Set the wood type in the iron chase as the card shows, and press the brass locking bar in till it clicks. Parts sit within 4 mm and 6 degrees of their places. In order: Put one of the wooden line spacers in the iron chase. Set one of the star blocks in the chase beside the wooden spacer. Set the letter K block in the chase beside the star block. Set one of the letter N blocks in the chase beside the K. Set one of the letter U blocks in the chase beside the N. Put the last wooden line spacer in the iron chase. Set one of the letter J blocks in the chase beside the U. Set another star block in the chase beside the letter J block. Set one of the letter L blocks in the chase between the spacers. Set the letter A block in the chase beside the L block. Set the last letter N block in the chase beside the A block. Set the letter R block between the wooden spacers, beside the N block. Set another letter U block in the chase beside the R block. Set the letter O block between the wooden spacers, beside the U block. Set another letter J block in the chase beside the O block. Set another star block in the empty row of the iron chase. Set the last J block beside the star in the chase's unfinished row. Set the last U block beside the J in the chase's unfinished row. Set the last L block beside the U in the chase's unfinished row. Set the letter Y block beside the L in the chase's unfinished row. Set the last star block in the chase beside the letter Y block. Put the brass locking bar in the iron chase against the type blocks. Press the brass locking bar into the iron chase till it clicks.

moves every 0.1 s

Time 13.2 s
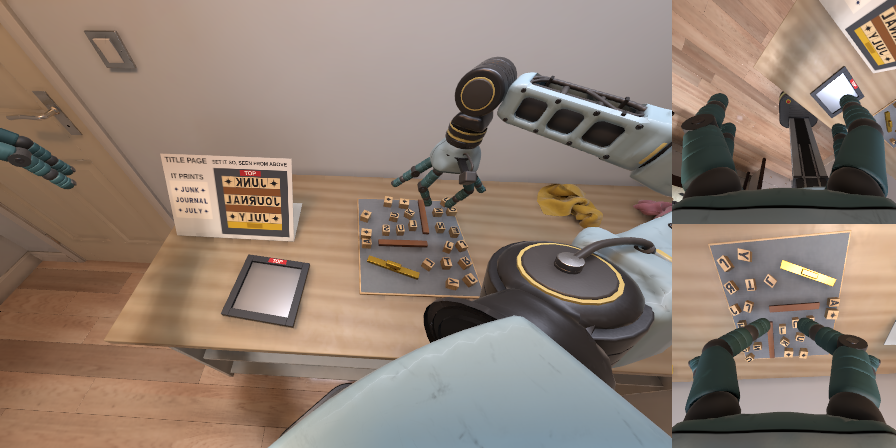C550 R551591348500600499401500514027t519478631i519521631m481592615r481408615e605541293 L386553310500600500581500559112t519566631i519434631m481434631r481566631e401512236 E464550

R491533504501535500500
R489540505501543500500
R488545505501547500500
R487547506500550500500
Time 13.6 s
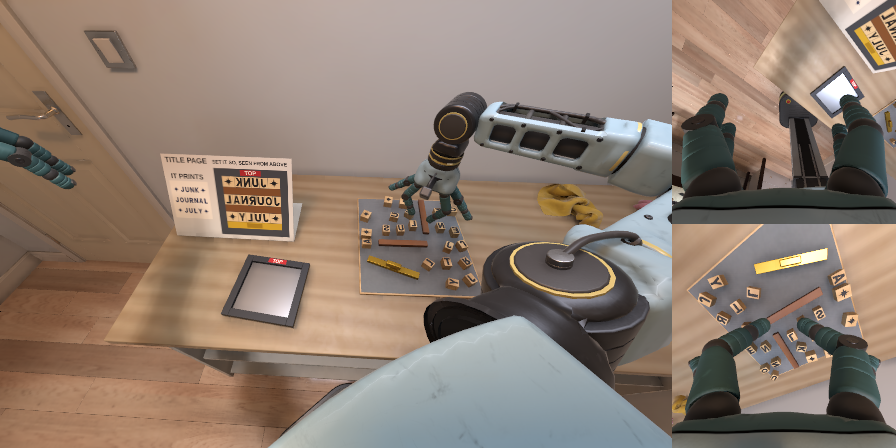C550 R548606351500600500420500560027t519478631i519521631m481592615r481408615e603541298 L386553310500600500581500559112t519566631i519434631m481434631r481566631e401512236 E464550

R487548506500550500500
R487548506501550500500
R488547505501549500500
R489542505501544500500
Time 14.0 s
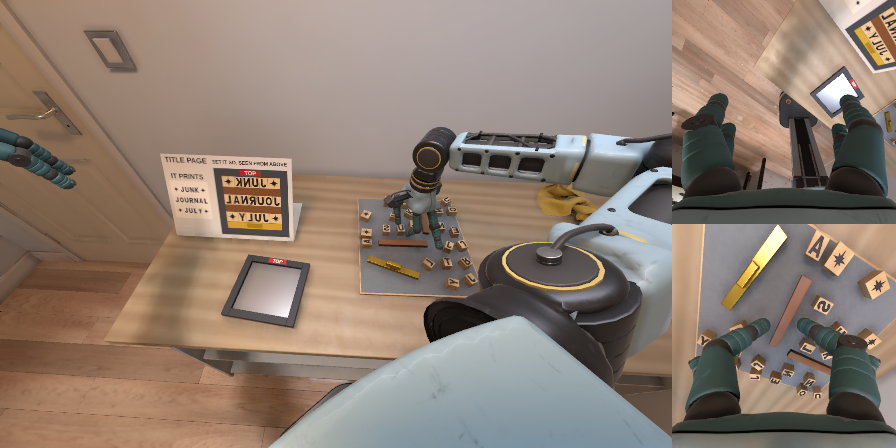C550 R543622353500600499467501595027t519478631i519521631m481592615r481408615e600544305 L387553310500600500581500559112t519566631i519434631m481434631r481566631e401511235 E464550

R490537504501538500500
R493528503501529500500
R495520502501521500500
R497510500501512501500
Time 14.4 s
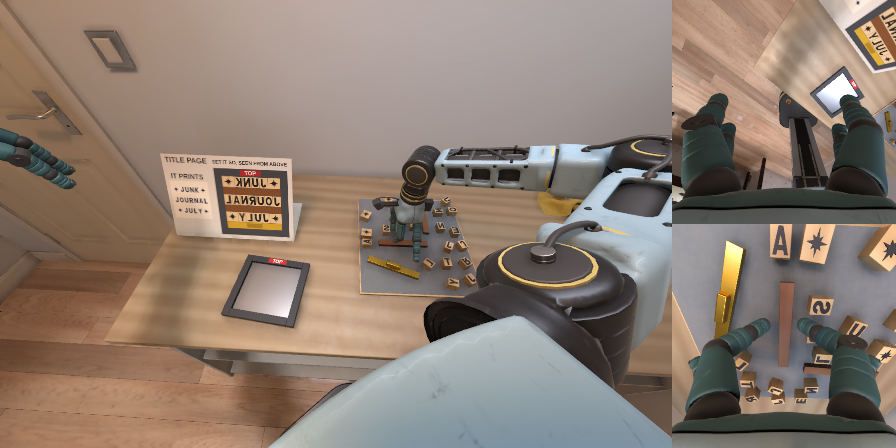C550 R541632354500600499501501600027t519478631i519521631m481592615r481408615e597548310 L387553310500600500581500559112t519566631i519434631m481434631r481566631e401511235 E464550

hold
hold
hold
hold
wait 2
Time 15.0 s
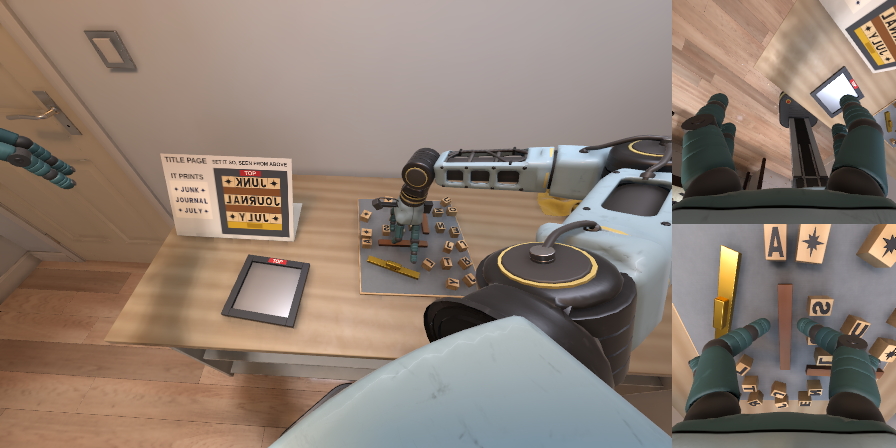C550 R541633354500600500503500600027t519478631i519521631m481592615r481408615e596548310 L387553310500600500581500559112t519566631i519434631m481434631r481566631e401511235 E464550

R506504499m500502498r500498498
R512510499
R513517498
R509520498
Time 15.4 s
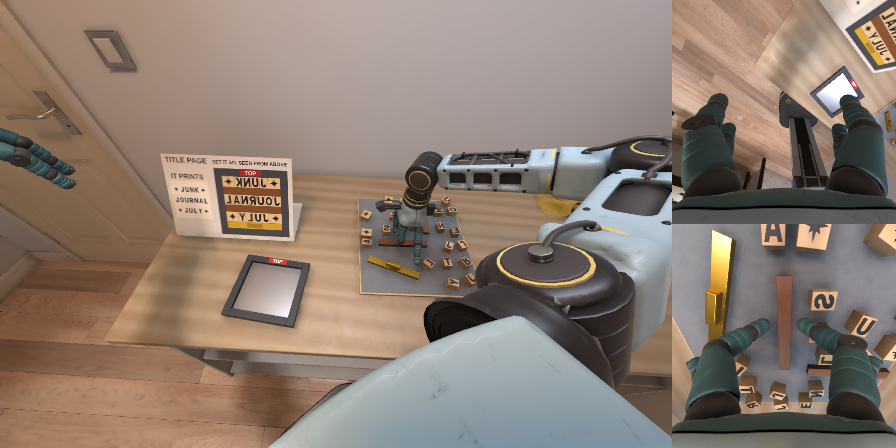C550 R544636355500600500503500600027t519478631i519521631m481594614r481406614e597548310 L387553310500600500581500559112t519566631i519434631m481434631r481566631e401511235 E464550

R504520498
R501516499
R500509499
hold
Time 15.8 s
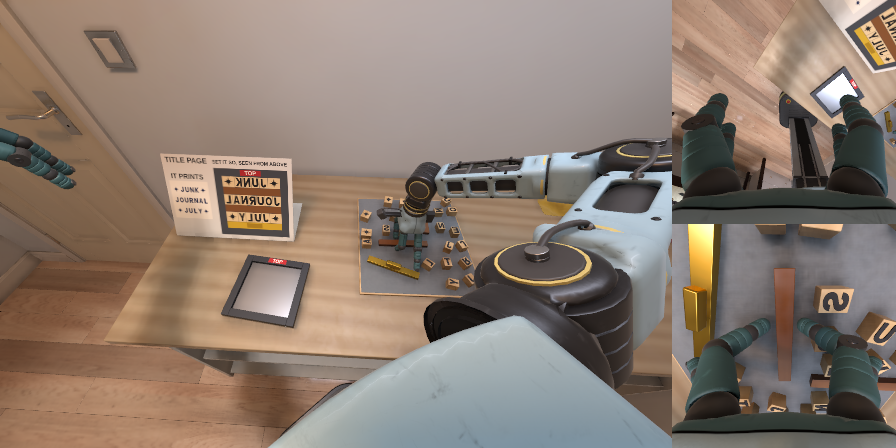C550 R545642354500600499503501600027t519478631i519521631m481594614r481406614e596550311 L386553310500600500581500559112t519566631i519434631m481434631r481566631e401511235 E464550

hold
hold
Rt500507500i500493500
Rt500508500
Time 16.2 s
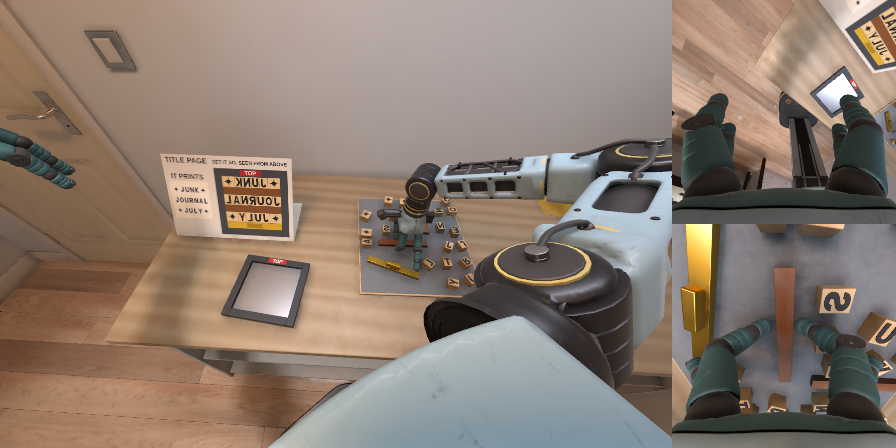C550 R545642354500600500503500600020t519482631i519518631m481594614r481406614e596550311 L386553310500600500581500559112t519566631i519434631m481434631r481566631e401511235 E464550

Ri500494500
hold
Rt500503500i500495500
Rt500504500i500493499
Rt500505499i500491498
Rt500506499i500489497
Rt500507497i500489496
hold
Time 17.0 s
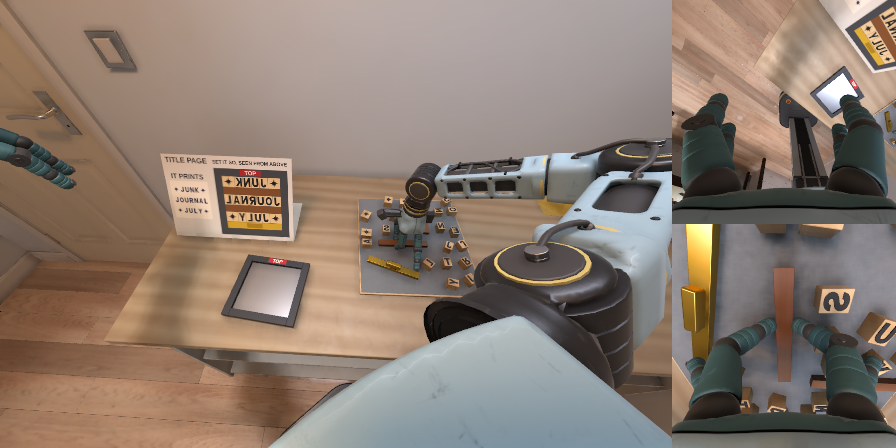C550 R545642355500600500503500600014t519486632i519515632m481594614r481406614e596550311 L387553310500600500581500559112t519566631i519434631m481434631r481566631e401511235 E464550

hold
hold
R500490499
R498480498
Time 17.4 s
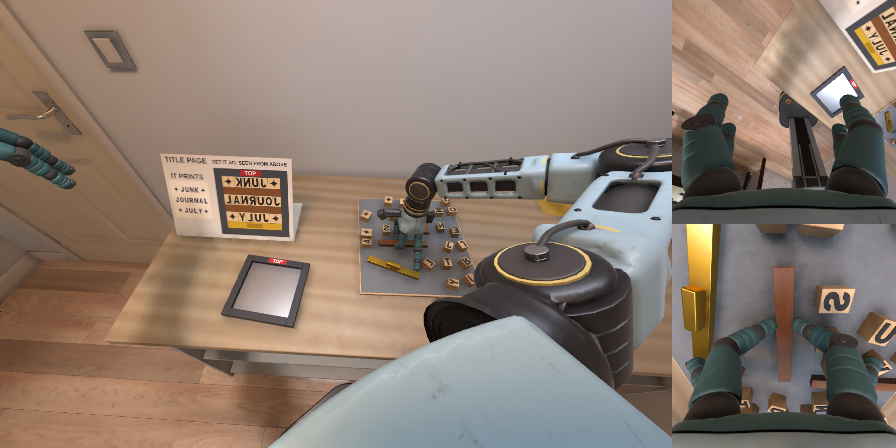C550 R545641354500600500503500600013t519486631i519515632m481594614r481406614e596549311 L387553310500600500581500559112t519566631i519434631m481434631r481566631e401511235 E464550

R491468496
R480463493500501499500
R463471489500502500500
R448485485500502500500
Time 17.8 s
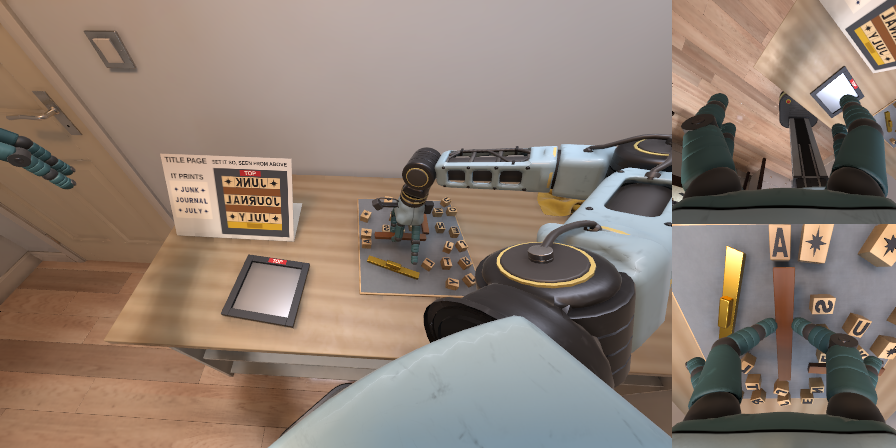C550 R541632353500600500504500600013t519486631i519515632m481594614r481406614e596548310 L386553310500600500581500559112t519566631i519434631m481434631r481566631e401511235 E464550

R438496483500502500500
R435501481500502500500
R434501481500503500500e462524534
R434501480500503500500e456524533
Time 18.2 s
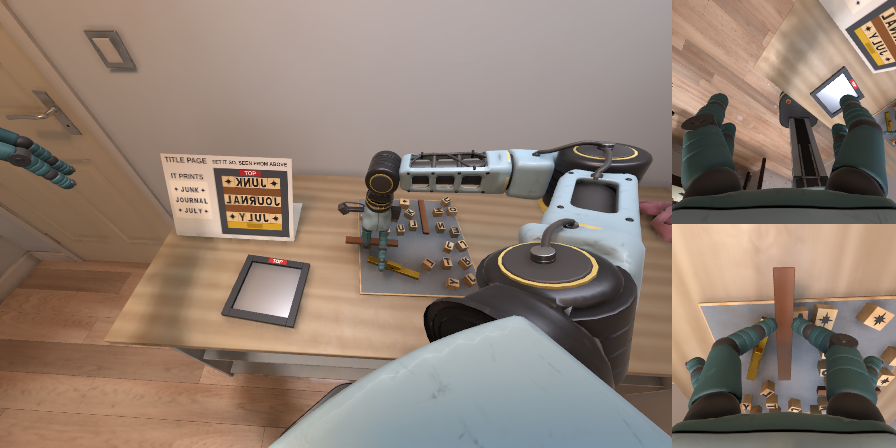C550 R517630347500600500507500600013t519486631i519515632m481594614r481406614e587557320 L387553310500600500581501559112t519566631i519434631m481434631r481566631e401511235 E464550

R435500481
R435501480500502500500
R435501480500502501500
R434502480501503501500
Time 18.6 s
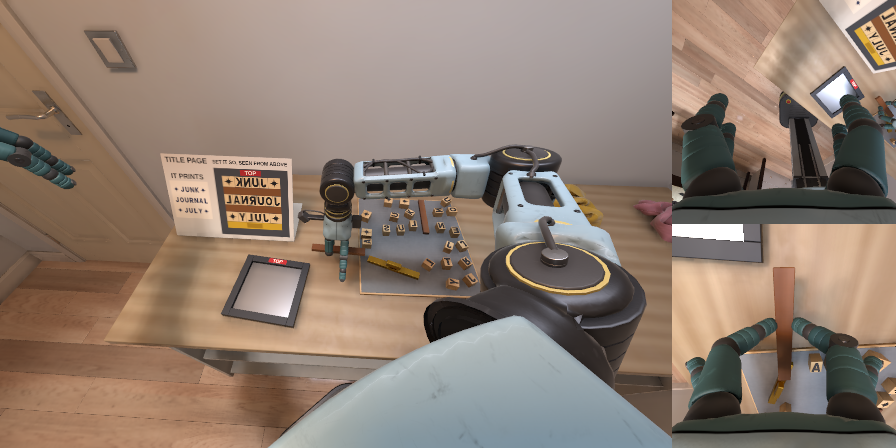C550 R498631342501600499510500600013t519486631i519515632m481594614r481406614e569565331 L387553310500600500581501559112t519566631i519434631m481434631r481566631e401511235 E464550

R435502481501503501500
R434501480e437514511
R435501481500502501500
R436501481500502501500
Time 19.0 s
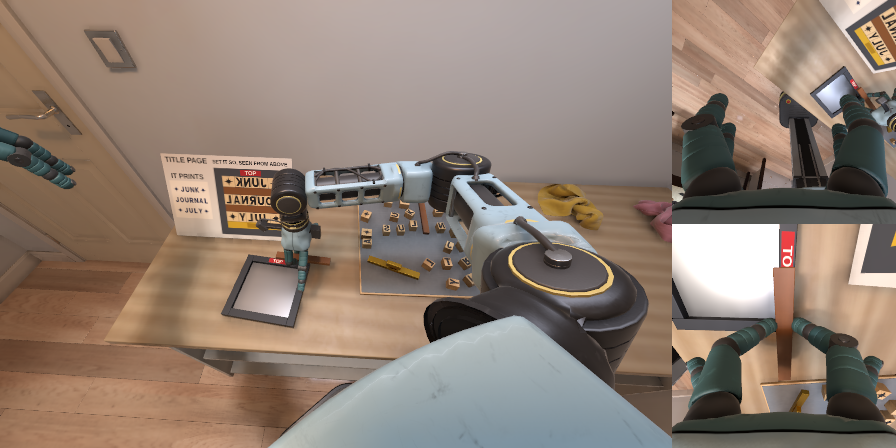C550 R475632335501600500513500599013t519486631i519515632m481594614r481406614e548571335 L387553310500600500581500559112t519566631i519434631m481434631r481566631e401511235 E464550

R441501482500503501500
R448501484
R460501488501502501500
R472500491
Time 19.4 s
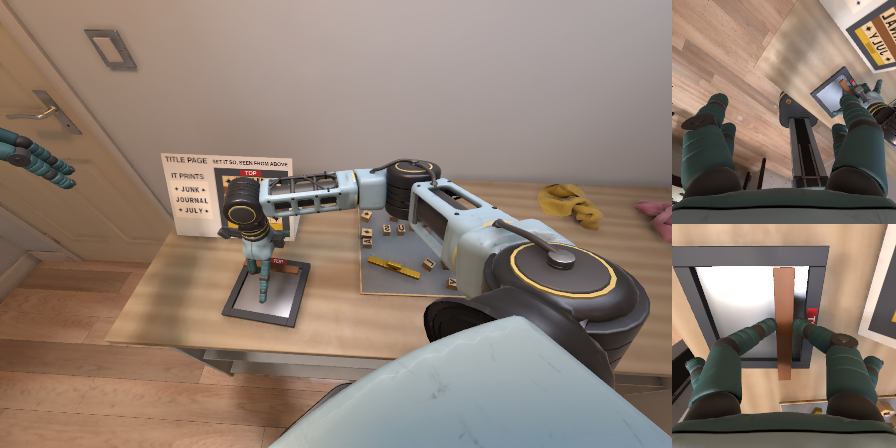C550 R453632329501600499516501599013t519486631i519515632m481594614r481406614e529573333 L387553309500600500581500559112t519566631i519434631m481434631r481566631e402511235 E464550

R484500495
hold
hold
hold
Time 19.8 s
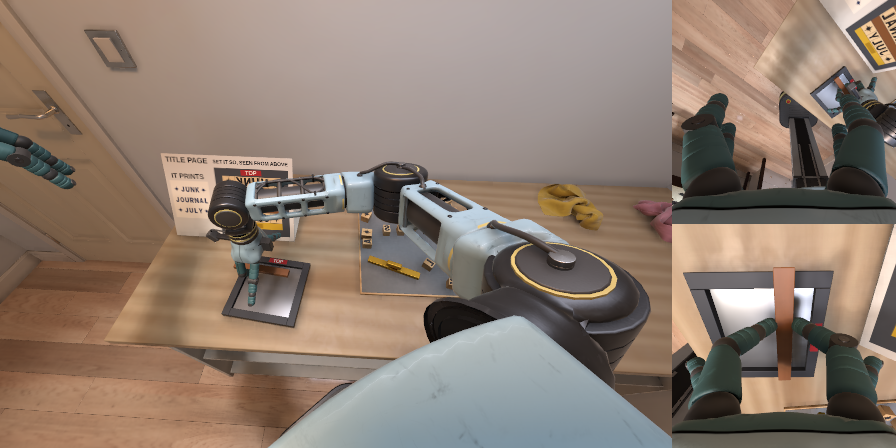C550 R449632328501600500516500599013t519486631i519515632m481594614r481406614e525574332 L387553309500600500581500559112t519566631i519434631m481434631r481566631e401511235 E464550

hold
hold
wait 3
R502499500
hold
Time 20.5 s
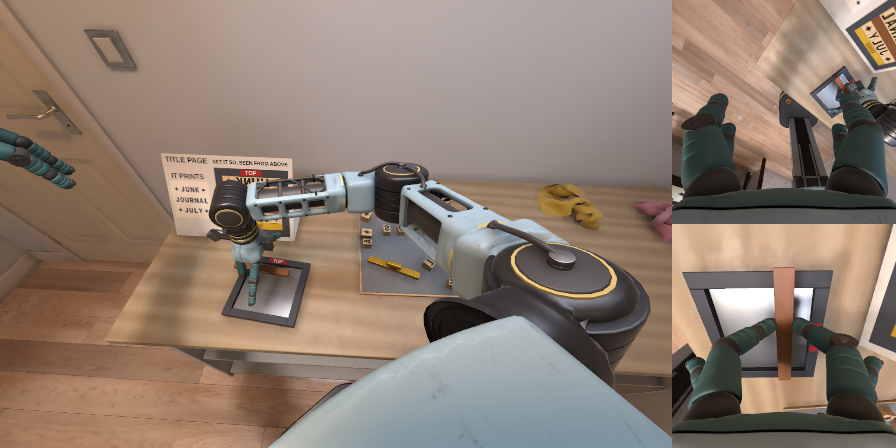C550 R449633328500600500516500599013t519486631i519515632m481594614r481406614e526574332 L387553309500600500581500559112t519566631i519434631m481434631r481566631e401511235 E464550

R502500500
hold
hold
hold
R504504497
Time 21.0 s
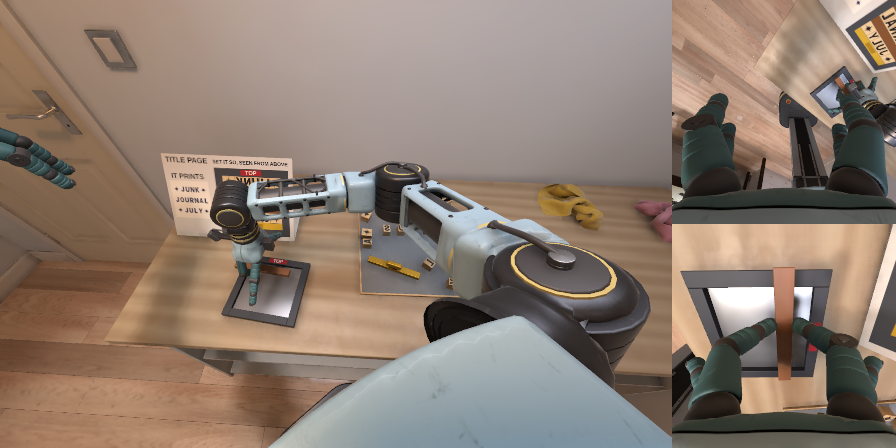C550 R449633328500600500516500599013t519486631i519515632m481594614r481406614e526574332 L387553309500600500581500559112t519566631i519434631m481434631r481566631e401511235 E464550

R508509495
R511513494
R511514494
R509514496
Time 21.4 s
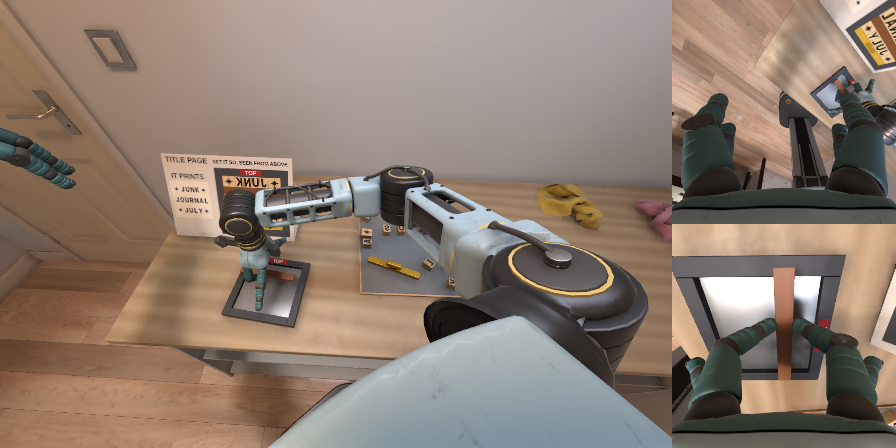C550 R453637327500600500516500599013t519486631i519515632m481594614r481406614e528575332 L387553309500600500581500559112t519566631i519434631m481434631r481566631e401511235 E464550

R507512497
R506509498e503500500
R505505498
R504503499
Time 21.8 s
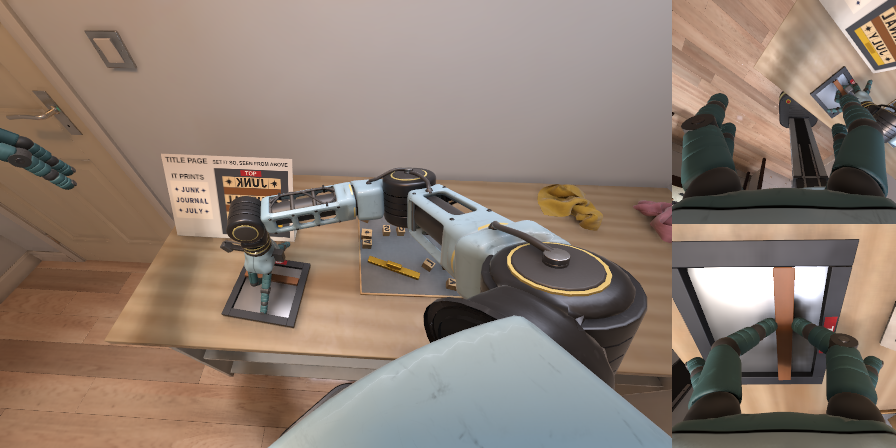C550 R454641326500600500516500599013t519486631i519515632m481594614r481406614e530576332 L387553309500600500581500559112t519566631i519434631m481434631r481566631e401511235 E464550

R503504499
R501505499
R500504499
hold
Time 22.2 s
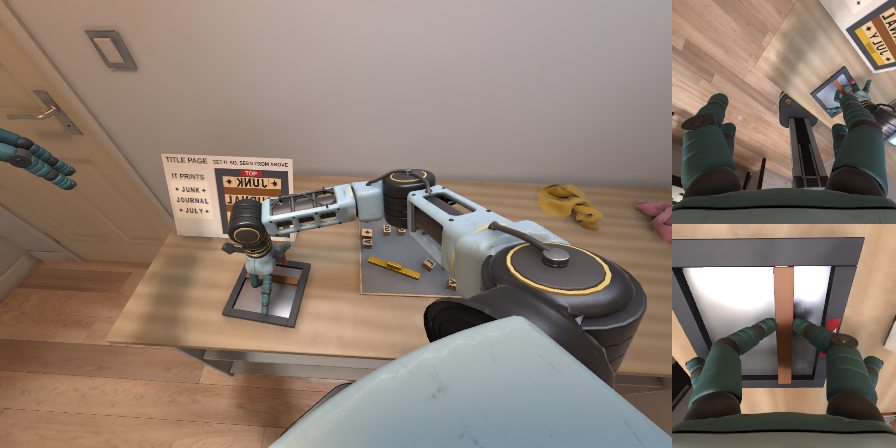C550 R454642326500600500516500599013t519486631i519515632m481594614r481406614e530577332 L387553309500600500581500559112t519566631i519434631m481434631r481566631e401511235 E464550

hold
R501500500
hold
hold
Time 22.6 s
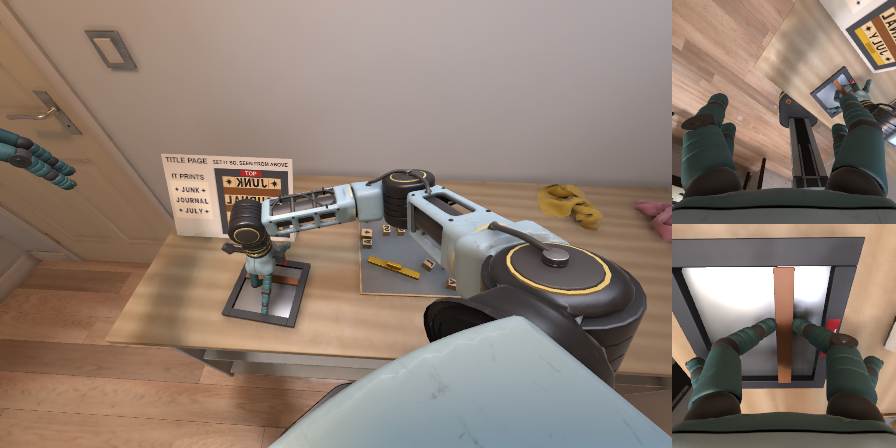C550 R454642326500600500516500599013t519486631i519515632m481594614r481406614e530577332 L387553309500600500581500559112t519566631i519434631m481434631r481566631e401511235 E464550

Rt500489500i500507500
Rt500490499i500506500
Rt500491499i500506500
Ri500504500
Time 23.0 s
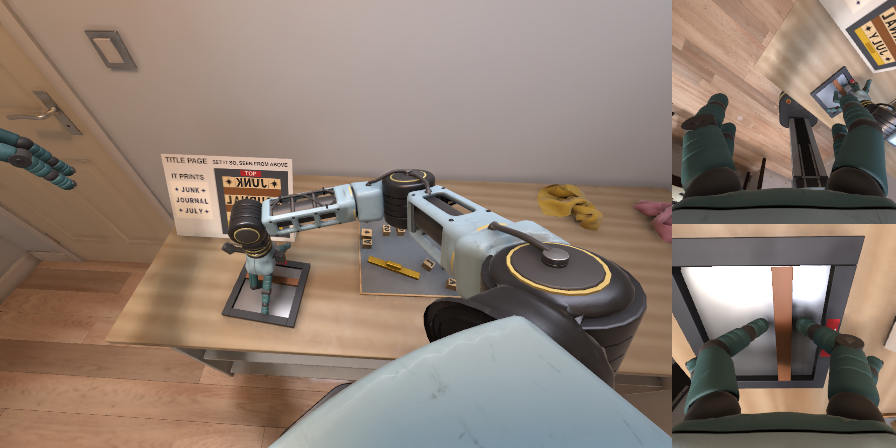C550 R454642326500600500516500599029t519476630i519521632m481594614r481406614e530577332 L387553309500600500581500559112t519566631i519434631m481434631r481566631e401511235 E464550

Rt500501501i500501500
Rt500503501i500500499
hold
Rt500502500
hold
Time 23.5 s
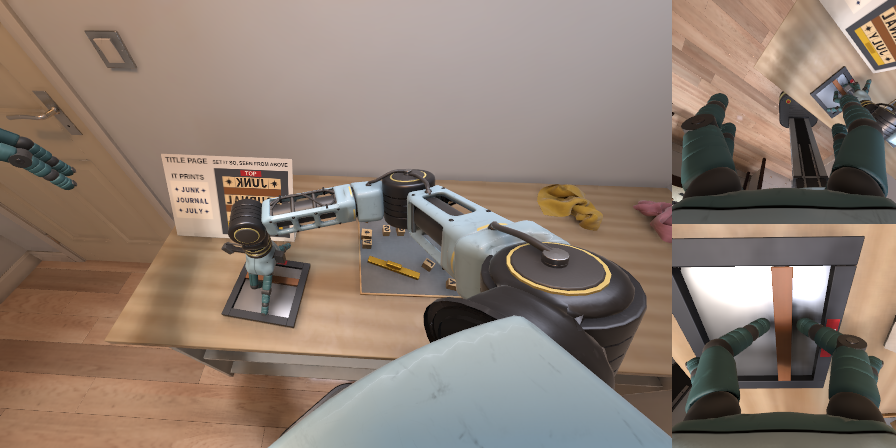C550 R454642326500600500516500599027t519478631i519521631m481594614r481406614e530577332 L387553309500600500581500559112t519566631i519434631m481434631r481566631e401511235 E464550

hold
R501490499
R503480500500499500500
R512473507500494500500
R525472515500488500500
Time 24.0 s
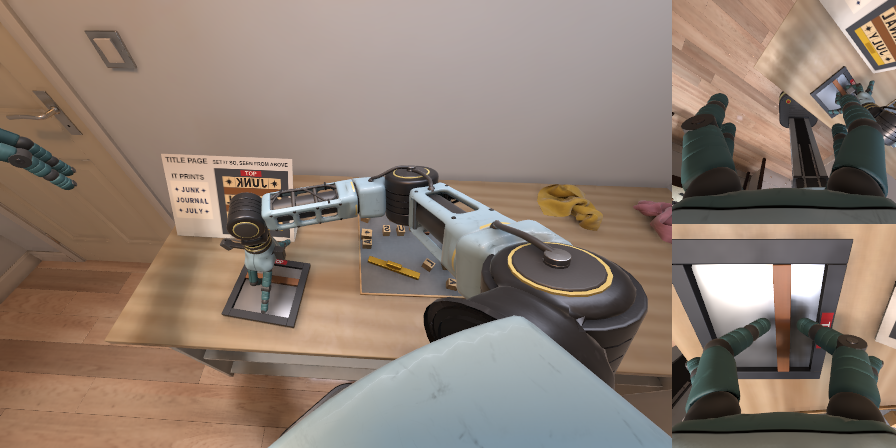C550 R456637327500600500514500599026t519479631i519521631m481594614r481406614e532575333 L387553309500600500581500559112t519566631i519434631m481434631r481566631e401511235 E464550

R540480524500481500500
R550490530500477500500
R556497535500474499500
R557500537500473499500
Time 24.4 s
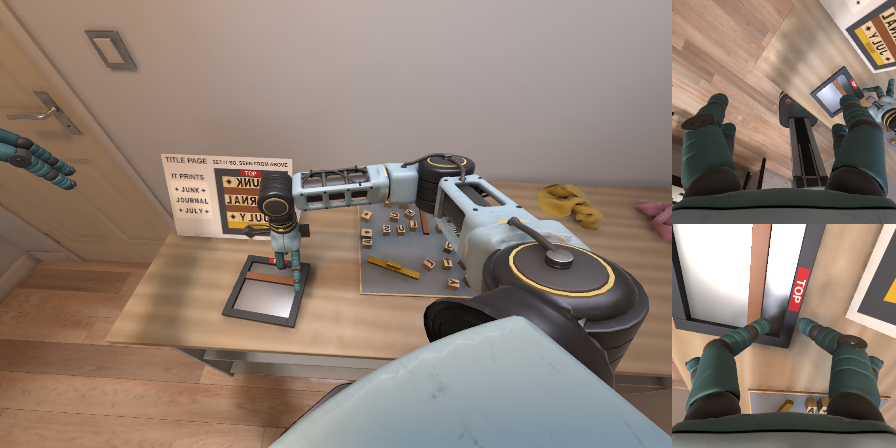C550 R468632335499600500493500600026t519479631i519521631m481594614r481406614e547571335 L387553309500600500581500559112t519566631i519434631m481434631r481566631e401511235 E464550

R556500538500473499500e548484496
R555500539500473499500e544483494
R554500542500473499500
R552500543500472500500
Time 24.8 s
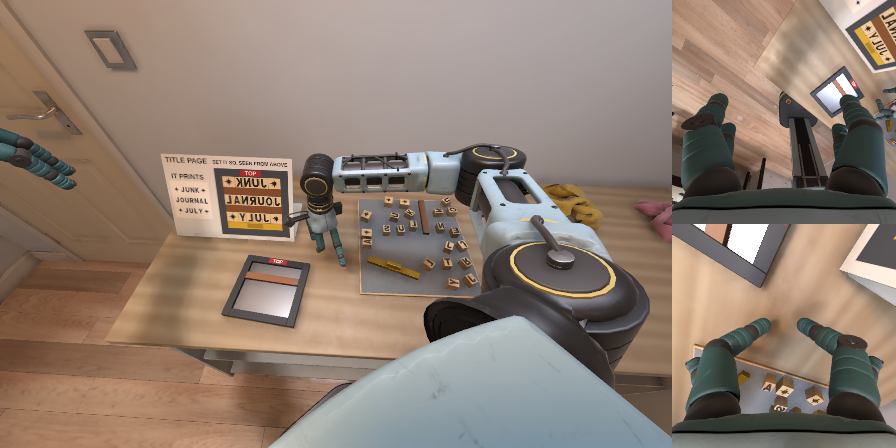C550 R487632349500600500462500592026t519479631i519521631m481594614r481406614e563565333 L387553310500600500581500559112t519566631i519434631m481434631r481566631e401511235 E464550

R551500545500472500500
R549500546500472500500
R548500547500473499500
R546500547501474499500
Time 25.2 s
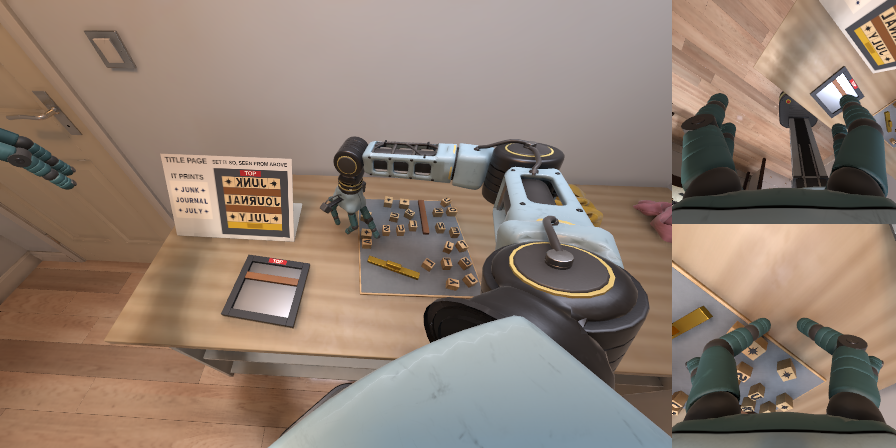C550 R506633367499600499430500572026t519479631i519521631m481594614r481406614e572562330 L387553310500600500581500559112t519566631i519434631m481434631r481566631e401511235 E464550

R542500544501475499500
R537499539501478500500
R528499530501483500500
R520499521501488500500
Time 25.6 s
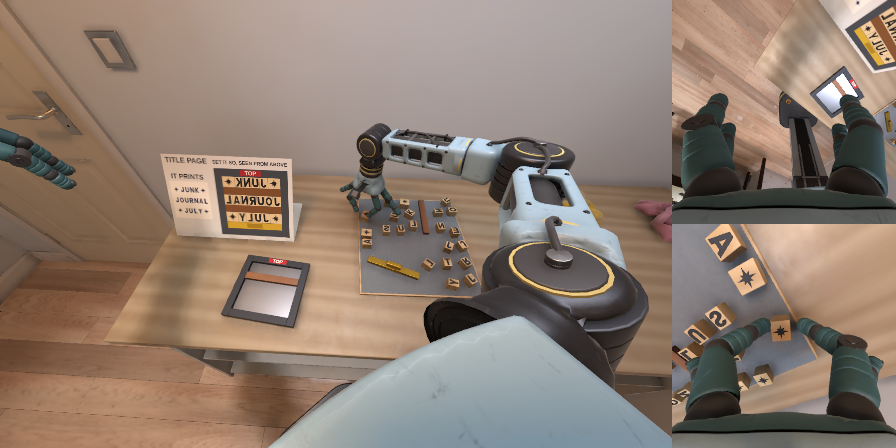C550 R520633381499600499414500551026t519479631i519521631m481594614r481406614e574561329 L387553310500600500581500559112t519566631i519434631m481434631r481566631e401511235 E464550

R511499511501493499500
hold
hold
hold
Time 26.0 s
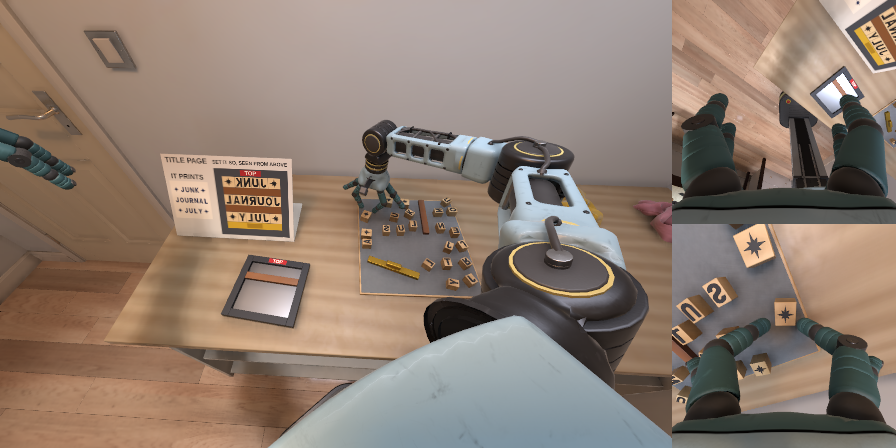C550 R523633384500600500411500545026t519479631i519521631m481594614r481406614e574561329 L387553309500600500581500559112t519566631i519434631m481434631r481566631e401511235 E464550

hold
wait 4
R498499498
hold
hold
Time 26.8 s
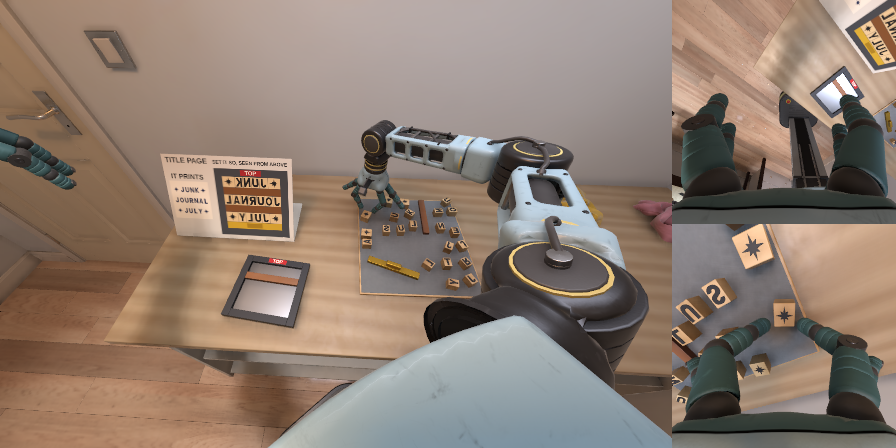C550 R522633384500600500411500545026t519479631i519521631m481594614r481406614e573561329 L387553310500600500581500559112t519566631i519434631m481434631r481566631e401511235 E464550

hold
hold
Rt500497500i500503500
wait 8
R500507498
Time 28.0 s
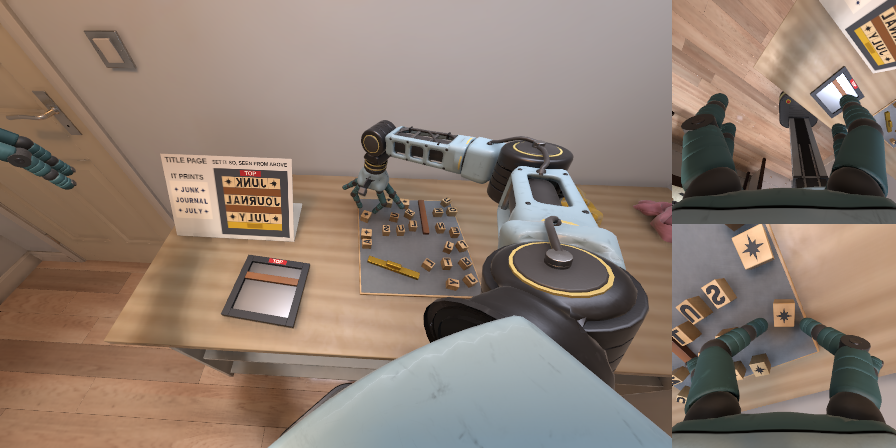C550 R522633384500600500411500545032t519476631i519524631m481594614r481406614e573561329 L387553310500600500581500559112t519566631i519434631m481434631r481566631e401511235 E464550

R499514498
R499518498
R499516499
R500510499
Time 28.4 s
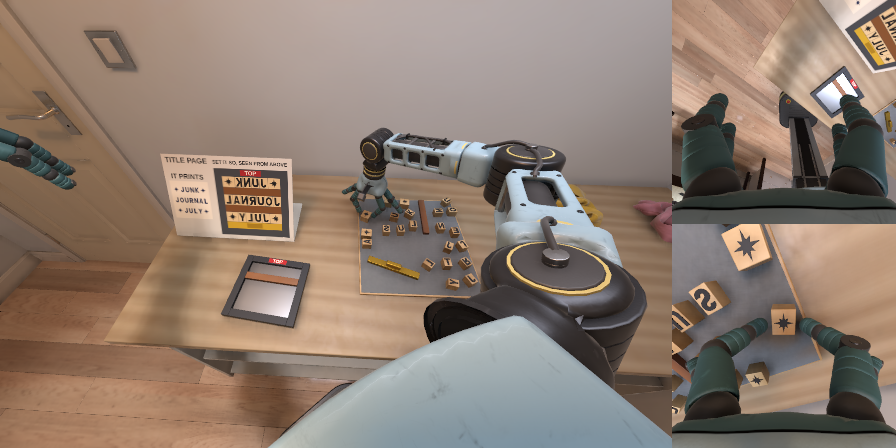C550 R522638384500600500411500545032t519476631i519524631m481594614r481406614e572563329 L387553310500600500581500559112t519566631i519434631m481434631r481566631e401511235 E464550

hold
hold
hold
Rt500506500i500494500
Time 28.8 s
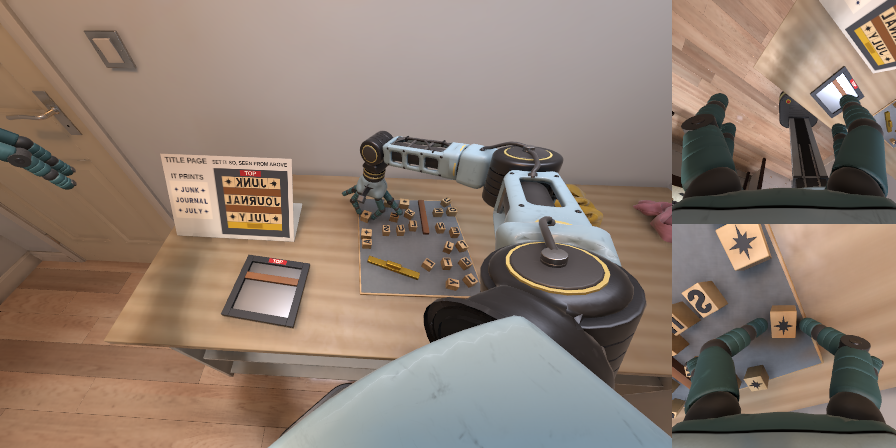C550 R522640384500600500411500545032t519476631i519524631m481594614r481406614e572564329 L387553309500600500581500559112t519566631i519434631m481434631r481566631e401511235 E464550

hold
hold
Ri500497500
Rt500503499i500496499
Rt500505499i500494499
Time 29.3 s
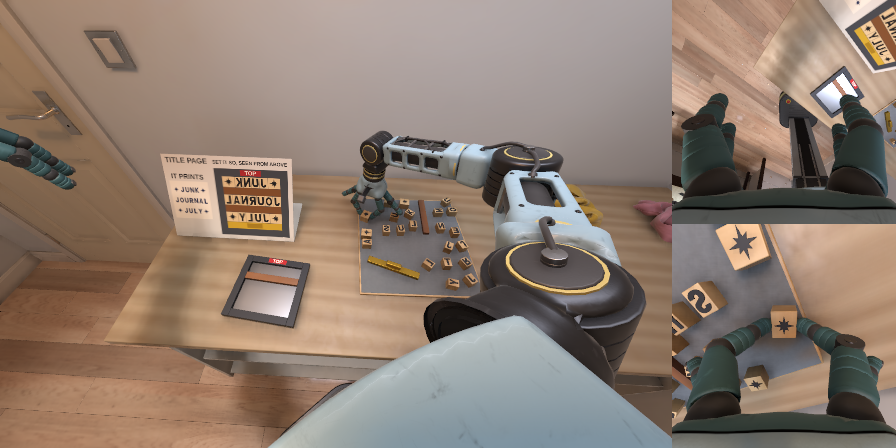C550 R522640384500600500411500545023t519481631i519520632m481594614r481406614e572564329 L387553310500600500581500559112t519566631i519434631m481434631r481566631e401511235 E464550

Rt500506498i500492498
Rt500506498i500491498
Ri500490497
Ri500489496
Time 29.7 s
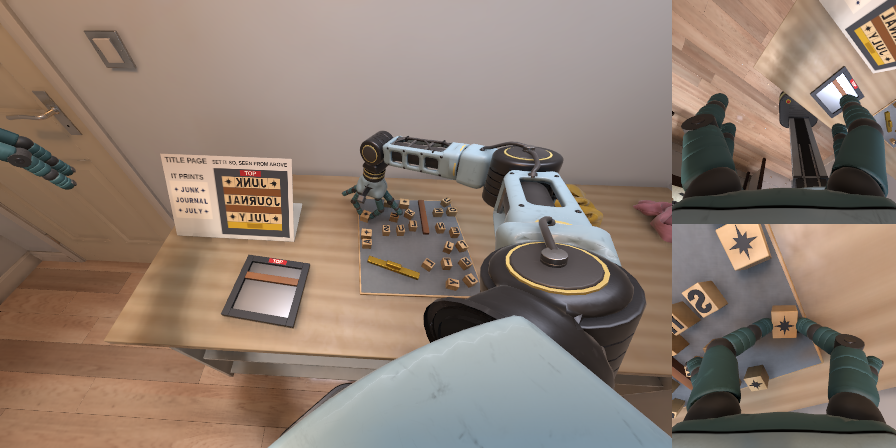C550 R522640384500600500411500545022t519482631i519520632m481594614r481406614e572564329 L387553310500600500581500559112t519566631i519434631m481434631r481566631e401511235 E464550

hold
hold
R500489498e500495501
R498479496500503500500e503491500
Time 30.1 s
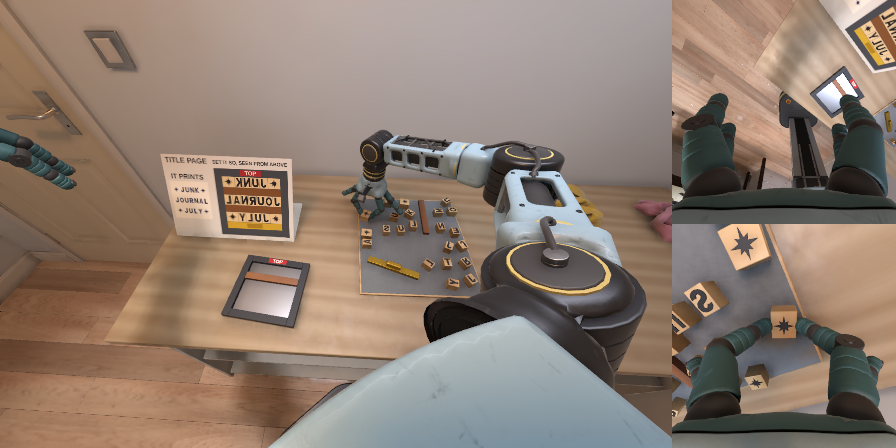C550 R522638384500600500411500546022t519481631i519519631m481594614r481406614e572563329 L387553309500600500581500559112t519566631i519434631m481434631r481566631e401511235 E464550

R491472485500513500500e507490498
R482474470500525500500e509490497
R473482456500537500500e507495497
R466491446500545500500e504498498
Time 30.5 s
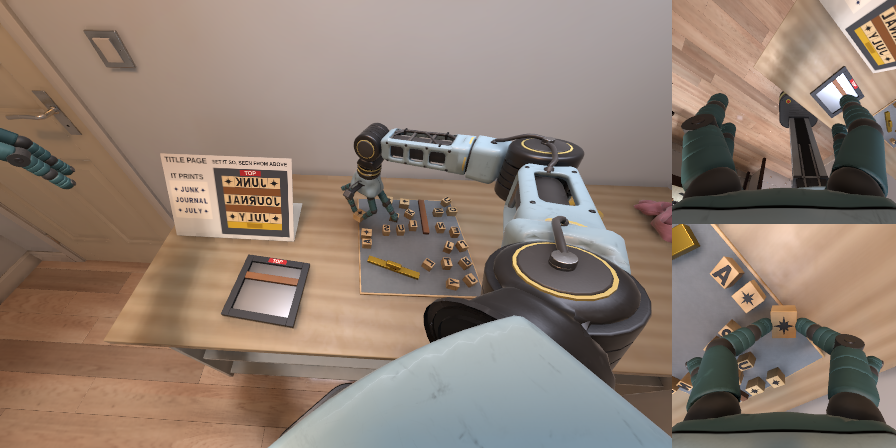C550 R515630374500600501429500571022t519481631i519519631m481594614r481406614e575559328 L387553309500600500581500559112t519566631i519434631m481434631r481566631e401511235 E464550

R462498441499549500500
R459500441499549500500
R455501444499545501500
R450501449499540501500
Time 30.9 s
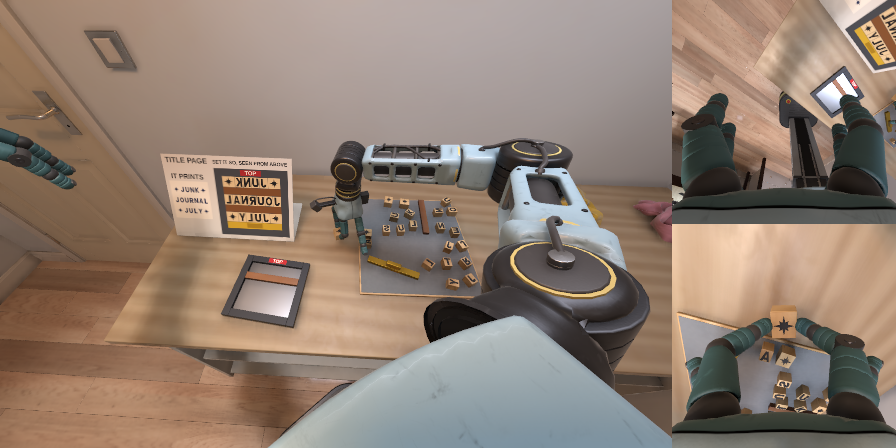C550 R501630355500600501478500598022t519481631i519519631m481594614r481406614e573561329 L387553310500600500581500559112t519566631i519434631m481434631r481566631e401511235 E464550

R445501455499532501500
R440501461500526500500
R437501467500520500500
R435501472500515500500e440514510
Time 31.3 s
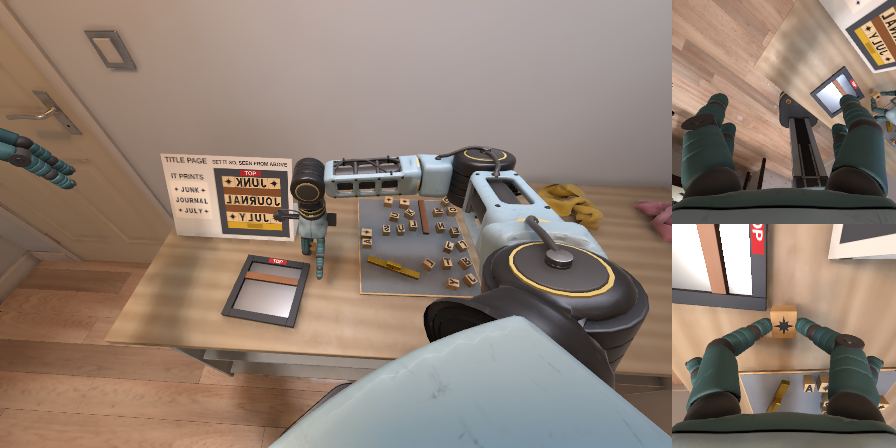C550 R481631342501600500509500600022t519481631i519519631m481594614r481406614e559567334 L387553310500600500581500559112t519566631i519434631m481434631r481566631e401511235 E464550

R433500476500510501500e436511506
R433500480e434507502
R437500484
R443500488500501501500
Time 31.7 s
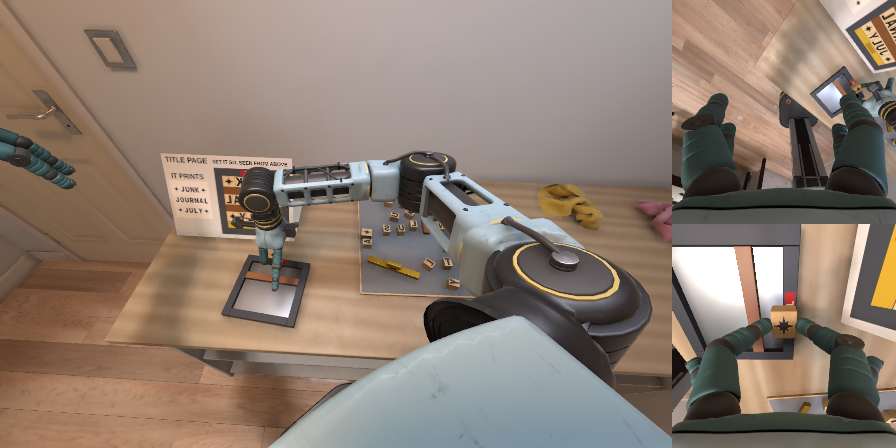C550 R458631336501600500515500599022t519481631i519519631m481594614r481406614e537570335 L387553309500600500581500559112t519566631i519434631m481434631r481566631e401511235 E464550

R456500491
R469500494
R483500497
hold
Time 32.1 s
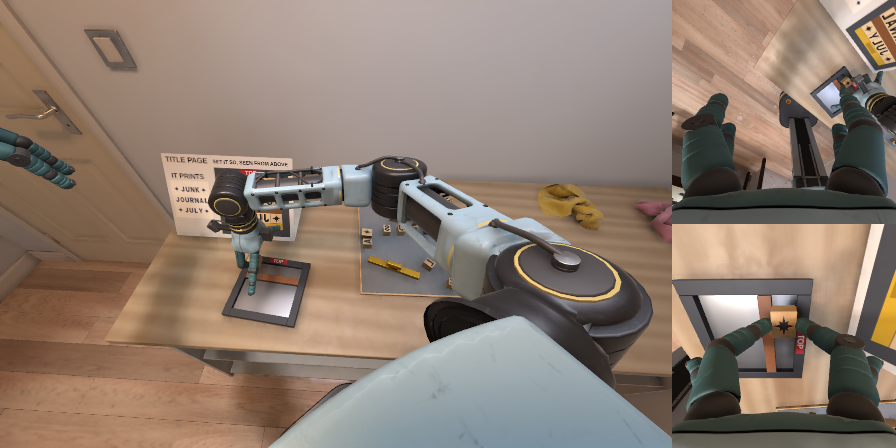C550 R448632334501600499516501599022t519481631i519519631m481594614r481406614e524571333 L387553309500600500581500559112t519566631i519434631m481434631r481566631e402511235 E464550

hold
hold
R501499499
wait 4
R502500500
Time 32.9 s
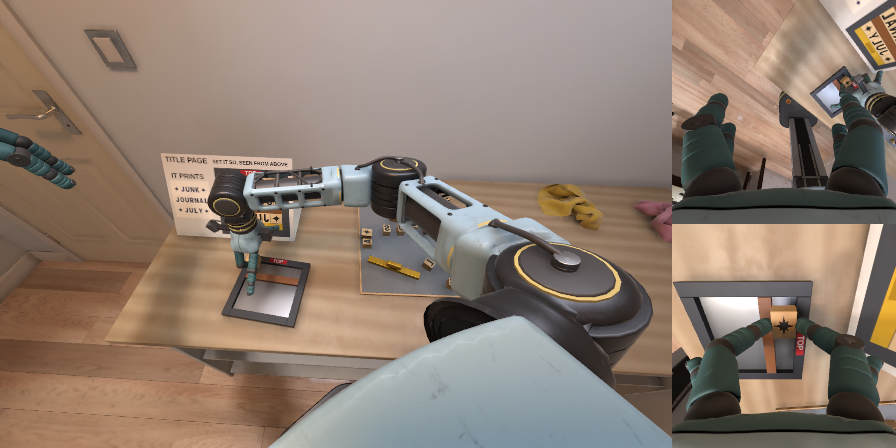C550 R447631334500600500516500599022t519481631i519519631m481594614r481406614e524571333 L387553309500600500581500559112t519566631i519434631m481434631r481566631e401511235 E464550

hold
hold
hold
R500505500
R500510500
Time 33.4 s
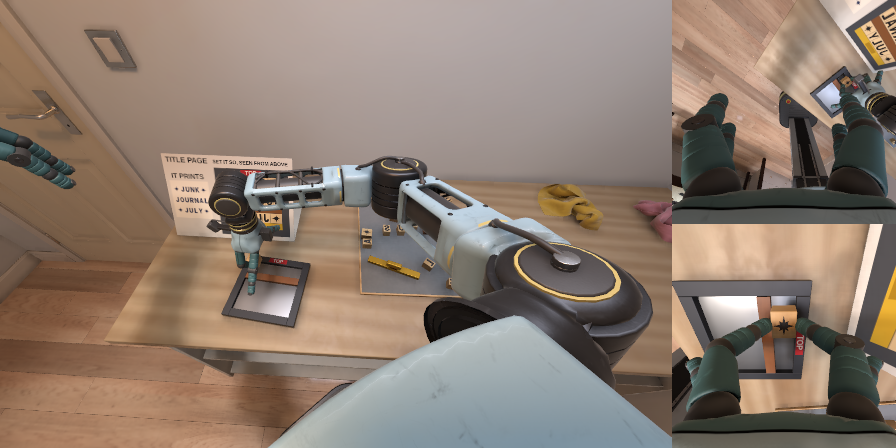C550 R448632334500600500516500599022t519481631i519519631m481594614r481406614e524571333 L387553309500600500581500559112t519566631i519434631m481434631r481566631e401511235 E464550

R500514500
R500515500
R500514499
R500511499
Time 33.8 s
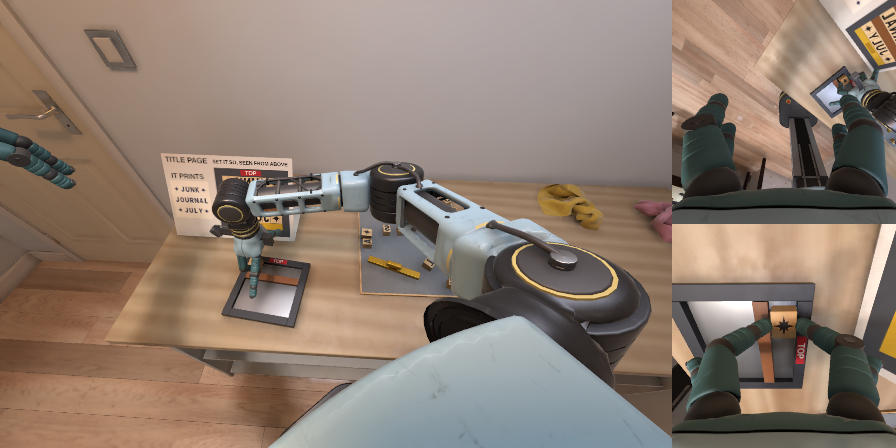C550 R447637334500600499516501599022t519481631i519519631m481594614r481406614e523573332 L387553309500600500581500559112t519566631i519434631m481434631r481566631e401511235 E464550

R499507500
R498504500
hold
R499500499
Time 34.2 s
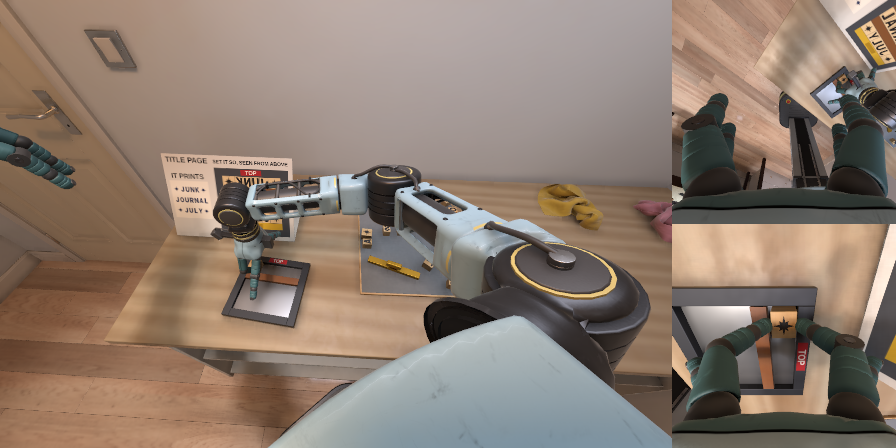C550 R447639334500600499516500599022t519481631i519519631m481594614r481406614e523574331 L387553309500600500581500559112t519566631i519434631m481434631r481566631e401511235 E464550

hold
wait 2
Rt500491500i500507500
Rt500488500
Rt500489499i500507500
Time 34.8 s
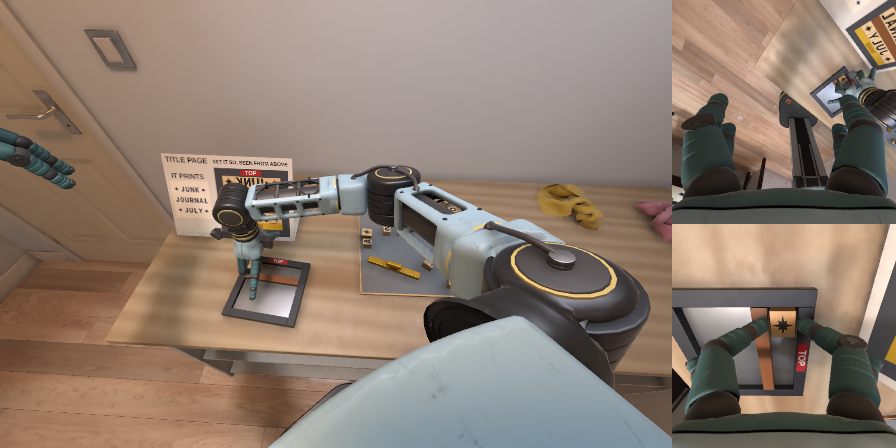C550 R446639334500600500516500599032t519474631i519522631m481594614r481406614e522574331 L387553309500600500581500559112t519566631i519434631m481434631r481566631e401511235 E464550

Rt500497500
Rt500504500i500501500
Ri500499500
Rt500504500i500498500
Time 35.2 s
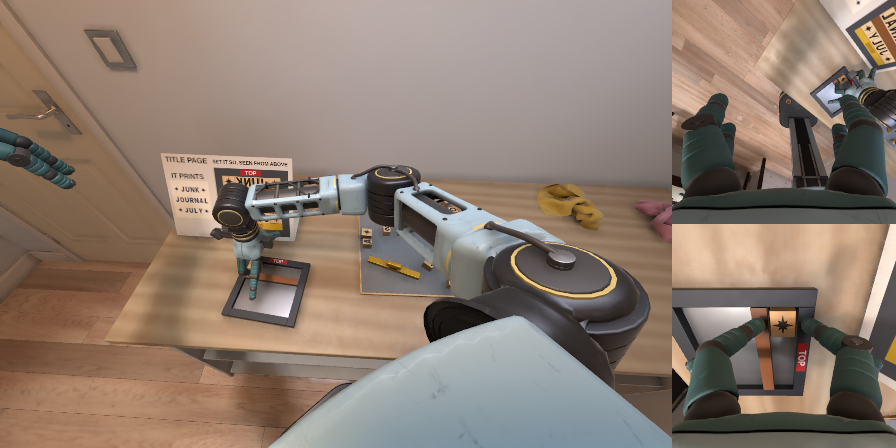C550 R446639334500600500516500599036t519474631i519526631m481594614r481406614e522574331 L387553309500600500581500559112t519566631i519434631m481434631r481566631e401511235 E464550

hold
hold
Rt500501500
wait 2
R501490499
R504482500501499500500
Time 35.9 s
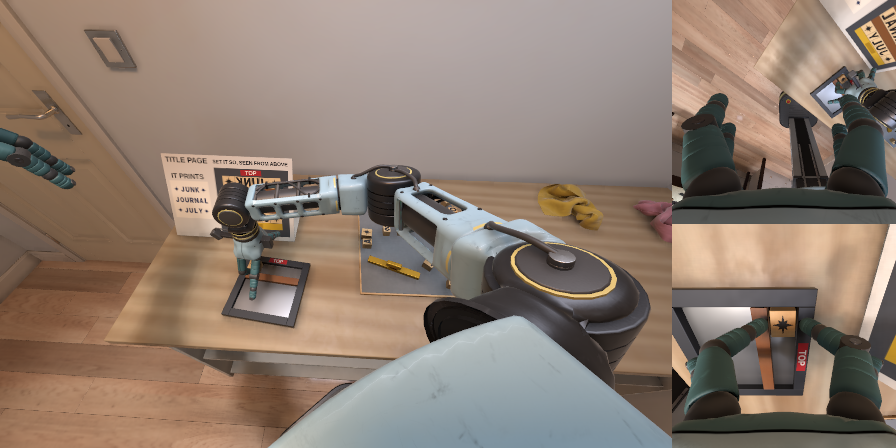C550 R446639334500600500516500599032t519476631i519524631m481594614r481406614e523574331 L387553309500600500581500559112t519566631i519434631m481434631r481566631e401511235 E464550

R517478505501496500500
R533481511500492500500e531488511
R548488516500489500500
R558494519499486500500
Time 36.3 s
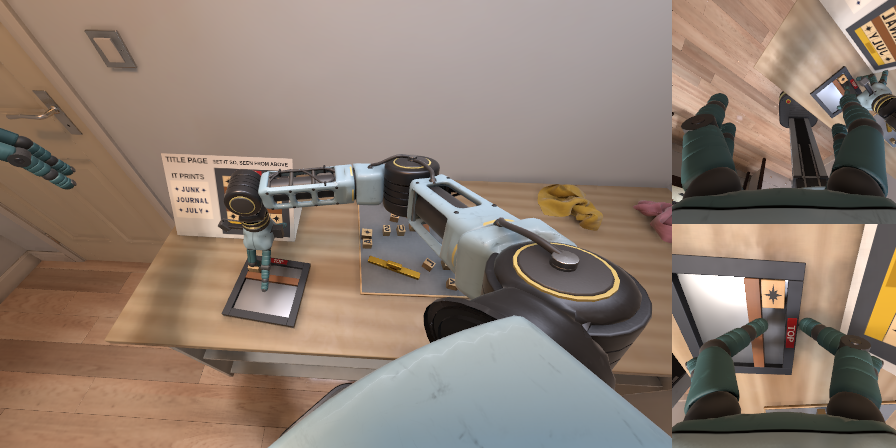C550 R455632337499600501508499600032t519476631i519524631m481594614r481406614e532571334 L387553309500600500581500559112t519566631i519434631m481434631r481566631e402511235 E464550

R563498520499485499500
R564500521499485499500
R564501521500485499500
R563500521500485499500
